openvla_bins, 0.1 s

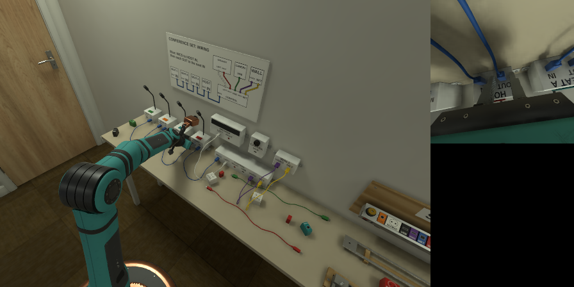R -147 4 1276, 40 15 90, -80 -43 43, 30. Base. Camera 880, 5 -76 -65

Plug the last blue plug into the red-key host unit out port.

128 128 128 128 128 128 69 128 128 128
